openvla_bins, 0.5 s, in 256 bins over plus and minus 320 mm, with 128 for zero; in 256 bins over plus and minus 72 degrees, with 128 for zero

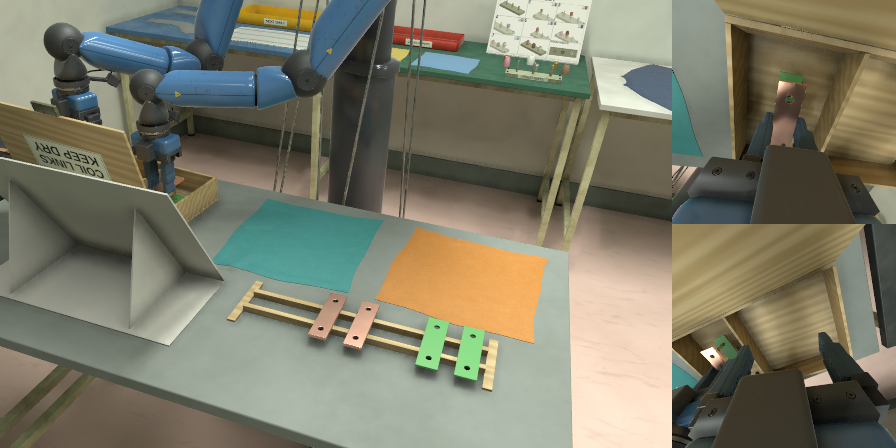R -558 -174 1269, -5 86 51, -80 -34 49, 94. L -390 -86 1283, -4 86 51, -91 -24 33, 32. Base. Camera 672, 5 -86 -51

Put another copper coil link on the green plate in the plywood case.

128 128 128 128 128 128 255 127 137 133 128 128 128 60 128 128 128
